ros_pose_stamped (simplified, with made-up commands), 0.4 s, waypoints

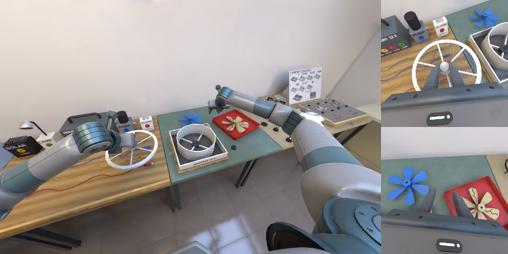R 809 -432 97, 58 -16 -80, -27 -96 0, 54. L 612 112 156, 60 -14 -78, -23 -97 0, 31. Camera 136 -28 610, 72 -24 -65, -32 -95 0
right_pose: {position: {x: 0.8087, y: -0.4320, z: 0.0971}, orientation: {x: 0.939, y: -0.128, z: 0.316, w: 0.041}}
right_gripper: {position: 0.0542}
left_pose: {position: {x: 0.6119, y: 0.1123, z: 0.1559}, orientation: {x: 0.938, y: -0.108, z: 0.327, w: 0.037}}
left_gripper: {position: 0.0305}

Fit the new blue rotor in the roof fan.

right_pose: {position: {x: 0.8857, y: -0.2879, z: 0.0786}, orientation: {x: 0.946, y: -0.028, z: 0.322, w: 0.011}}
left_pose: {position: {x: 0.6119, y: 0.1129, z: 0.1561}, orientation: {x: 0.938, y: -0.108, z: 0.327, w: 0.038}}
left_gripper: {position: 0.0206}
